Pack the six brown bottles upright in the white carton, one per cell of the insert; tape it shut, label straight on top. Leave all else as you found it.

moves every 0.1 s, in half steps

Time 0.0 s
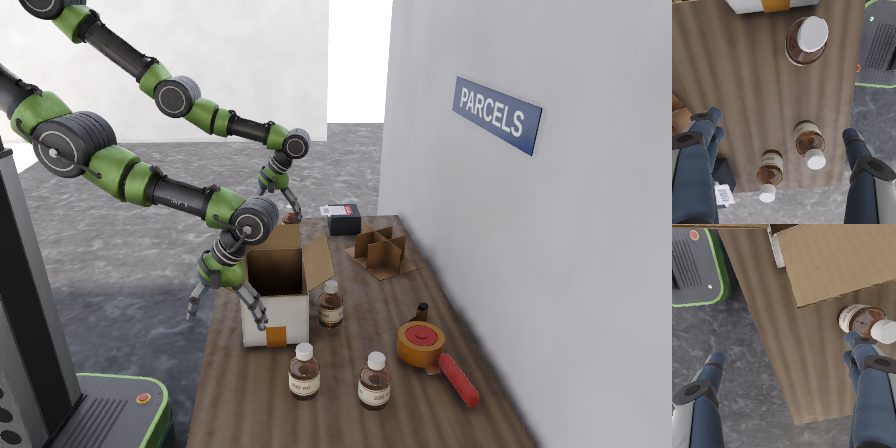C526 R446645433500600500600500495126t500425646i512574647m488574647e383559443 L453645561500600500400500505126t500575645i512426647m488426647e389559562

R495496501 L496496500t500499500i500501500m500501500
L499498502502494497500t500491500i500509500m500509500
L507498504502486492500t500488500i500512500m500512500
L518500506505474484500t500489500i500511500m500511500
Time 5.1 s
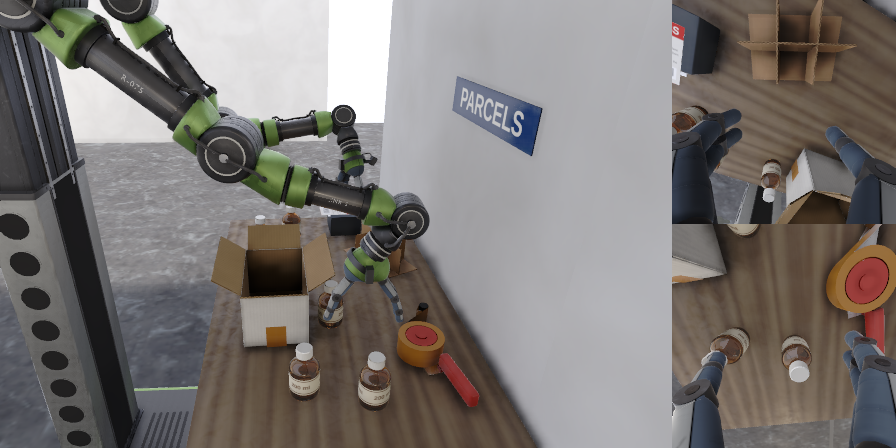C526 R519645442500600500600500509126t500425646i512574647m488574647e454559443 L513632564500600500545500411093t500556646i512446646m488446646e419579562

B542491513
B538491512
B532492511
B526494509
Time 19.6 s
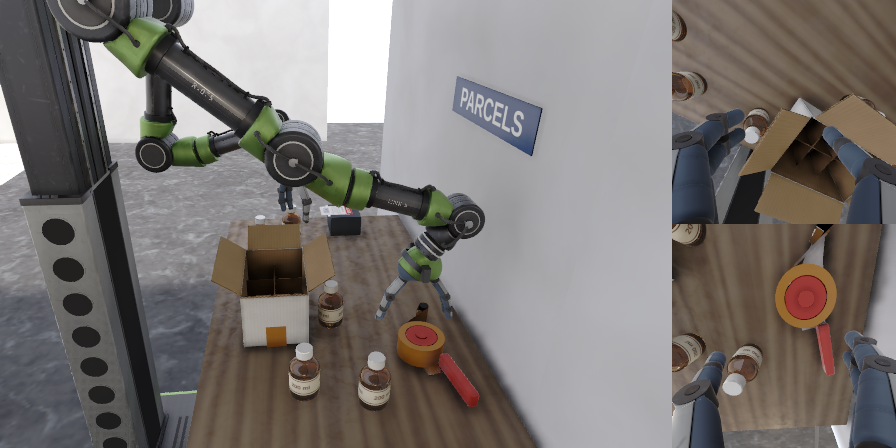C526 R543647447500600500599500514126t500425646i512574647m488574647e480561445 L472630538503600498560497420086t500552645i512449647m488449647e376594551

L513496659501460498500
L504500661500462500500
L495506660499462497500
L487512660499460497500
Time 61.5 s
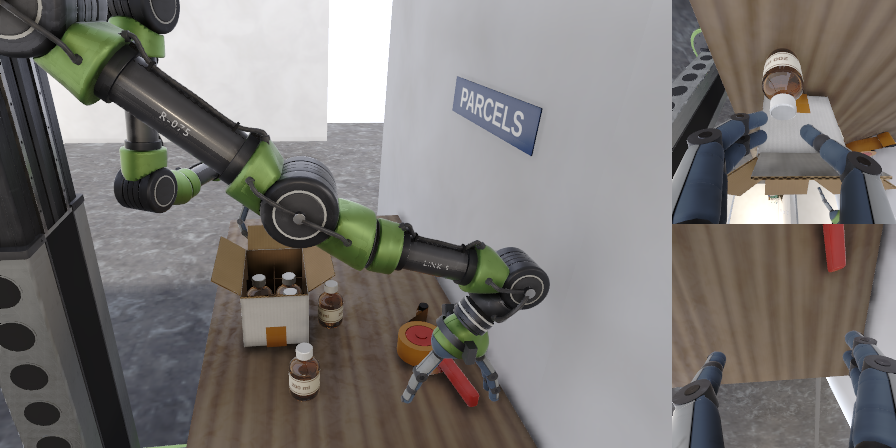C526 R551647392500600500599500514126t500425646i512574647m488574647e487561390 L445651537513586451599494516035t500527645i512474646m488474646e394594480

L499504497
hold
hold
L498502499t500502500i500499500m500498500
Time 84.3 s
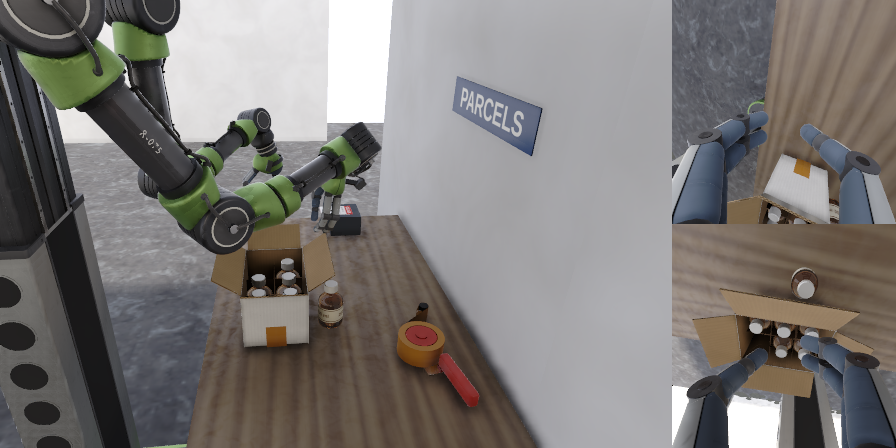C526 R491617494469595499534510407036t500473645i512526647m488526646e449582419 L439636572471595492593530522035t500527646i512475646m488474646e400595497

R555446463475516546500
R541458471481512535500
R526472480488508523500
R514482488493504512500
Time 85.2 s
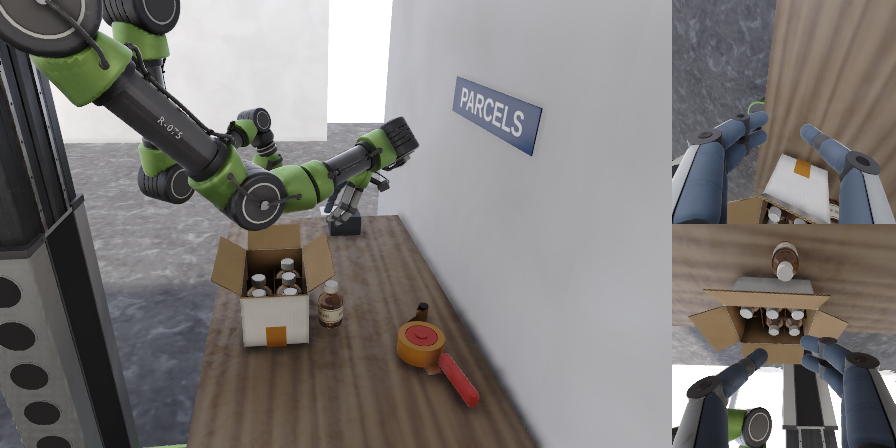C526 R498610489451587491526505404036t500473645i512526647m488526646e462573424 L439636572471595492593530522035t500527646i512475646m488474646e400595497

R498516499e502516501 L499516497e501518503
R499534497e502534501 L499534497e501536503
R498550496e502550501 L497550498e501552503
R499556497e502556501 L498556499e501558503
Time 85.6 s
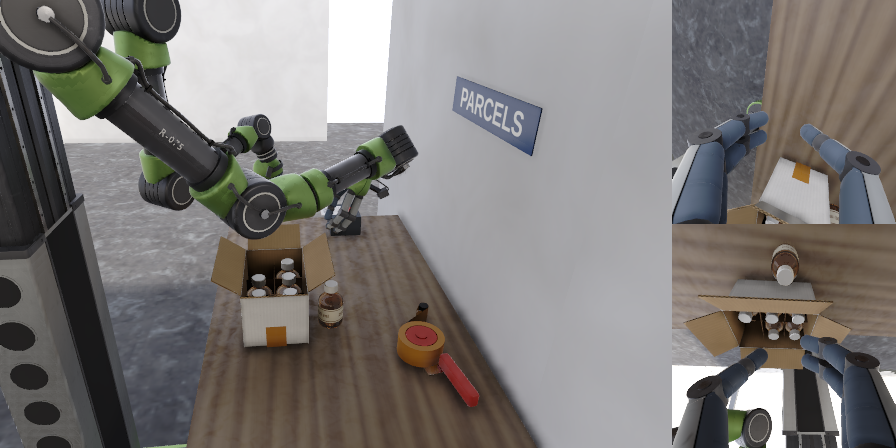C526 R498615489451587491526505404036t500473645i512526647m488526646e462577424 L439641572471595492593530522035t500527646i512475646m488474646e400599497

R498552499e502554501 L498552499e501556503
R498536499e502540501 L498536499e501542503
hold
hold
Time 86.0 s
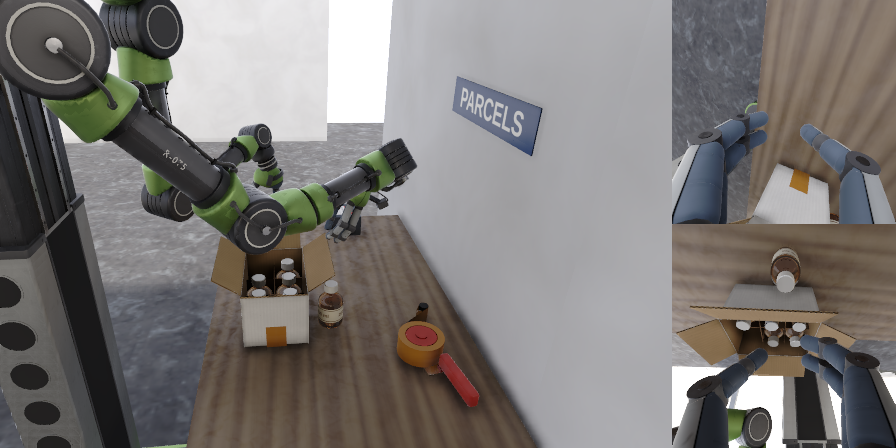C526 R498621490451587491526505404036t500473645i512526647m488526646e462584424 L439647572471595492593530522035t500527646i512475646m488474646e400607497

L498500496
R498500496
hold
hold
R507516497t500498500i500502499m500502500
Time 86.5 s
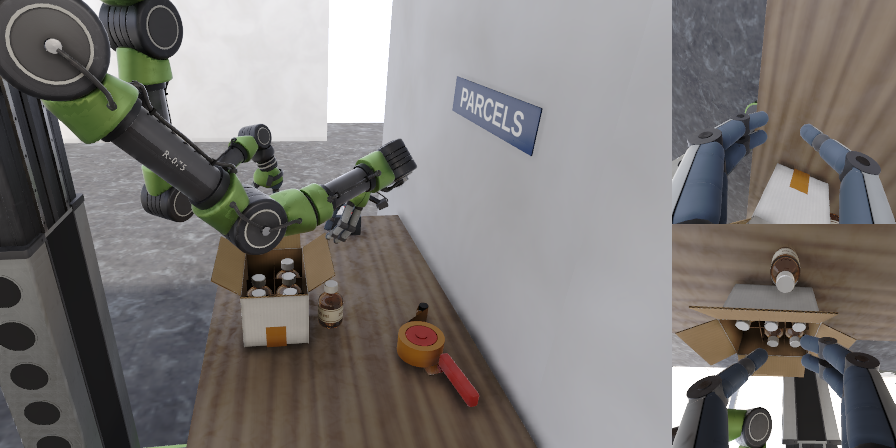C526 R498621489451587491526505404036t500473645i512526647m488526646e462584424 L439647572471595492593530522035t500527646i512475646m488474646e400607497

R518536497t500496500i500503499m500503500
R534562494502500501500i500503500
R545584494
R548600494
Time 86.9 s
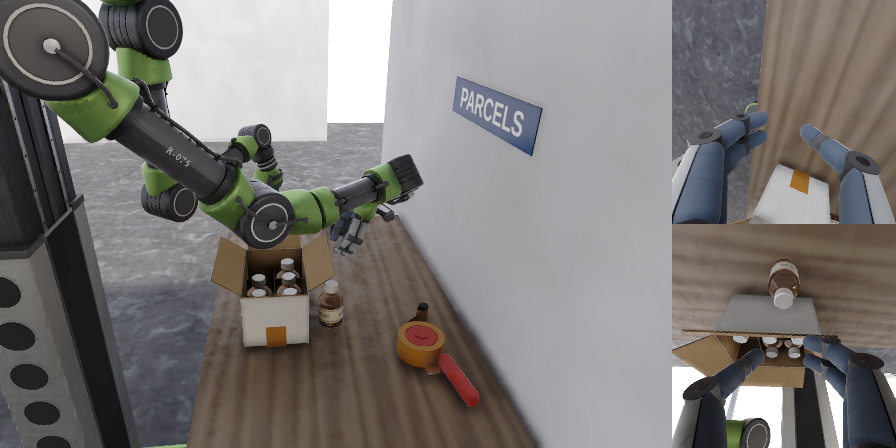C526 R503631489450586492527506404043t500470645i512529647m488529646e466582424 L439647572471595492593530522035t500527646i512475646m488474646e400607497

R536604494
R503598495
R470584499
R452568499
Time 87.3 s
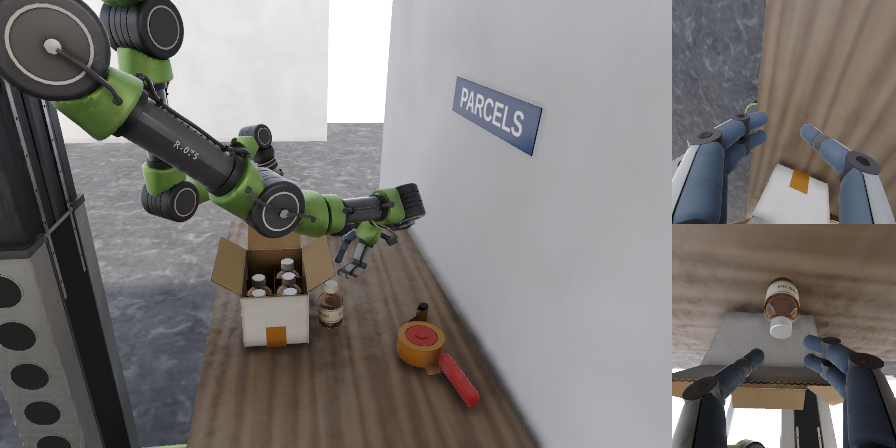C526 R504646489450586492526506404043t500469645i512529647m488529646e470577426 L439647572471595492593530522035t500527646i512475646m488474646e400607497

R452550499
R466530498
R482516499
hold
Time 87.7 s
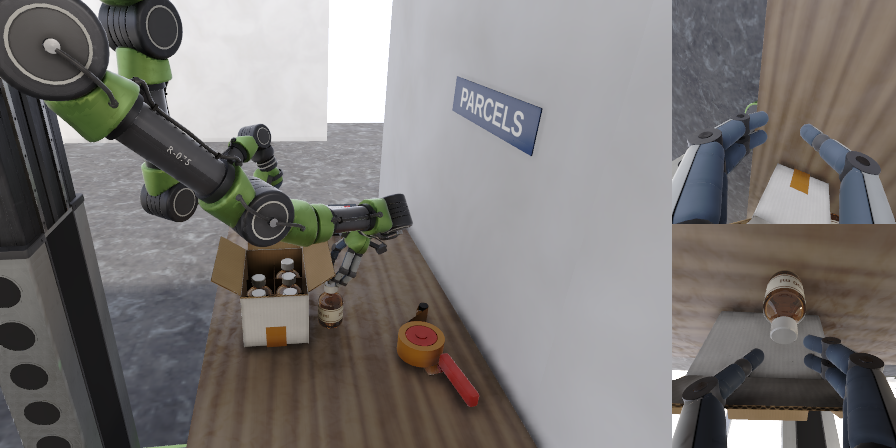C526 R499651489450586492527506404043t500469645i512529647m488529646e466581425 L439647572471595492593530522035t500527646i512475646m488474646e400607497

hold
hold
hold
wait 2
R498496496
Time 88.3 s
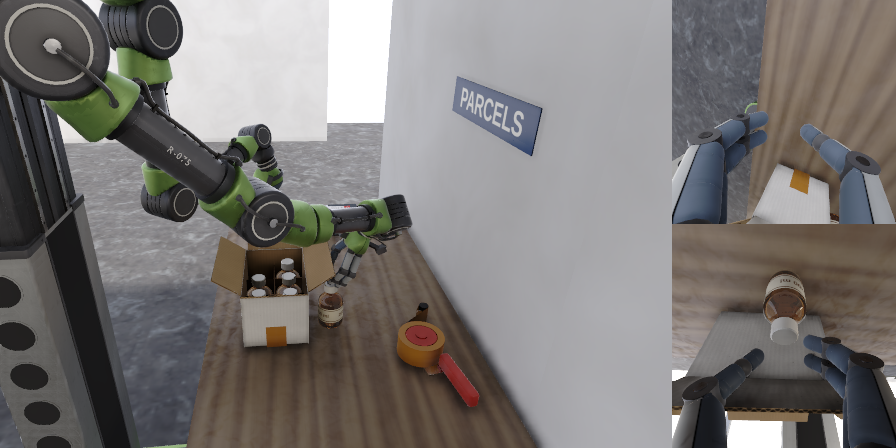C526 R499651489450586492526506404043t500469645i512529647m488529646e465581425 L439647572471595492593530522035t500527646i512475646m488474646e400607497

hold
hold
hold
R497516498
R497534498
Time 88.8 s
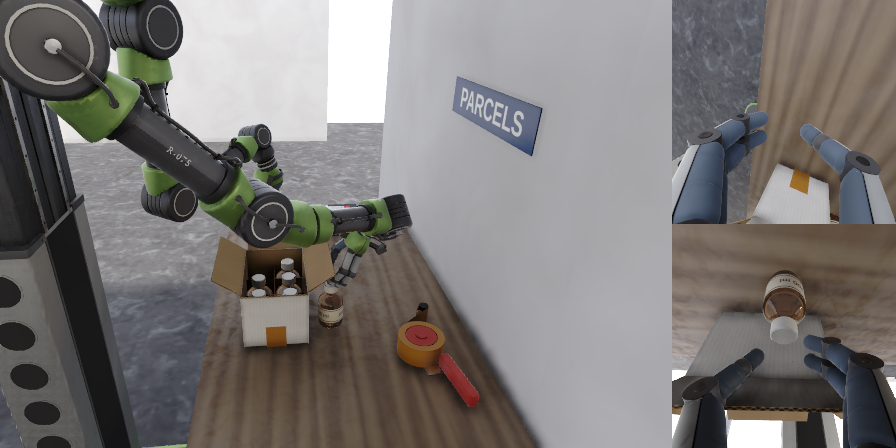C526 R499652489450586492526506404043t500469645i512529647m488529646e465582425 L439647572471595492593530522035t500527646i512475646m488474646e400607497

R497548498
R498550496
R498536496
R498520496
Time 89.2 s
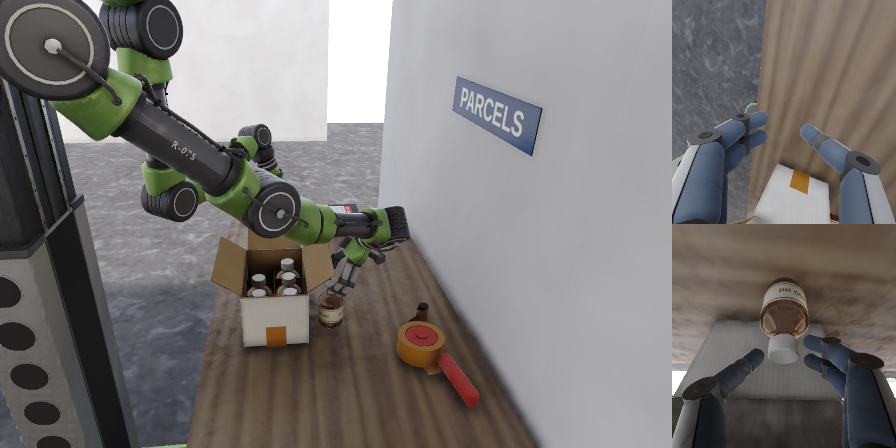C526 R499659489450586492527506404043t500469645i512529647m488529646e468578428 L439647572471595492593530522035t500527646i512475646m488474646e400607497

hold
hold
hold
hold
Rt500505500i500495500m500496500
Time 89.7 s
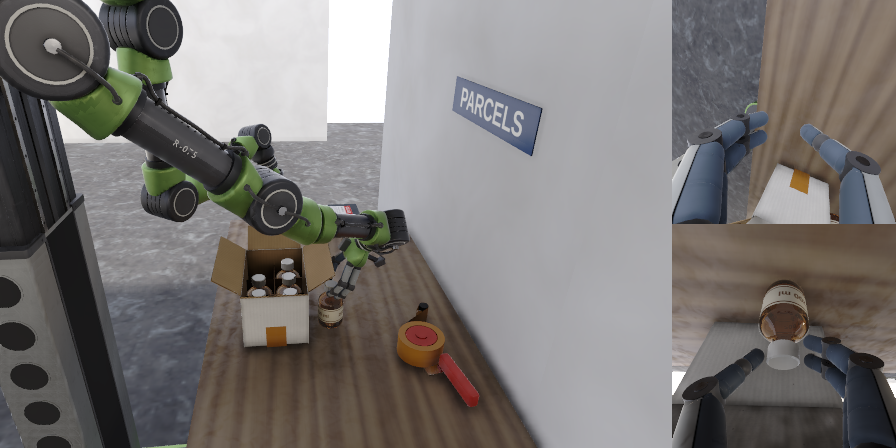C526 R499660489450586492526506404043t500469645i512529647m488529646e469577428 L439647572471595492593530522035t500527646i512475646m488474646e400607497

hold
Ri500495500m500496500
Rt500505500i500495500m500496500
Ri500495500m500496500
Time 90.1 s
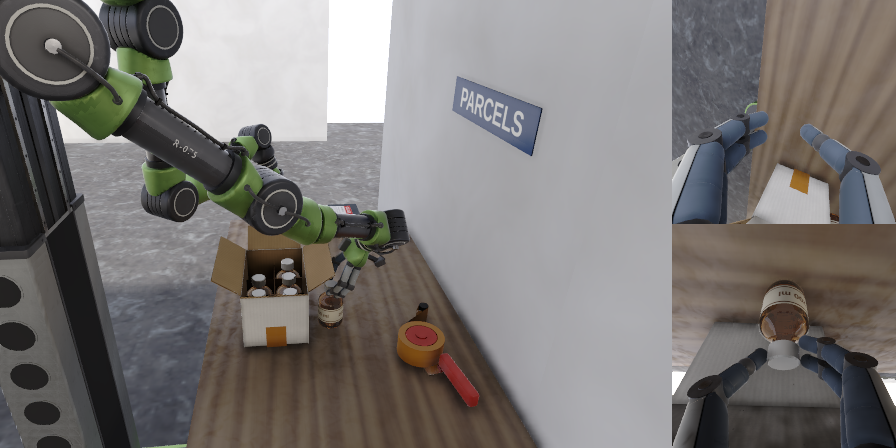C526 R499660489450586492526506404033t500474645i512524647m488525646e469577428 L439647572471595492593530522035t500527646i512475646m488474646e400607497

Rt500499500i500495500m500496500
Ri500500499m500496500
Rm500496501
Ri500501500m500496500
